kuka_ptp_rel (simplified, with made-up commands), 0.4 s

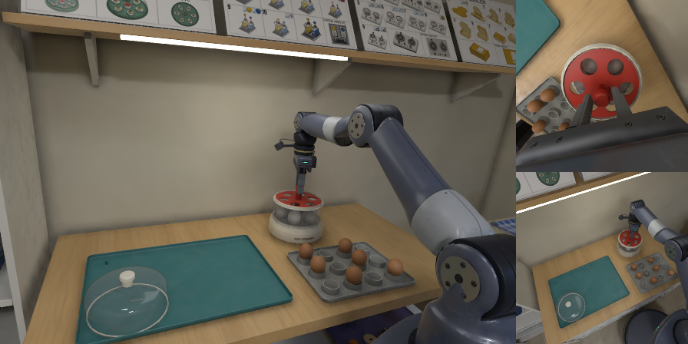R joints 19 66 26 0 87 -72, 681 -217 169, 0 0 -100, 80 -61 0, 37. Torso joints 572. Base. Camera -58 563 540, 75 -60 -29, -61 -79 7

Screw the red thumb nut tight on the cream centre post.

PTP_REL {A1 -0.06, A2 -0.45, A3 0.80, A4 -0.11, A5 -0.75, A6 -51.21}
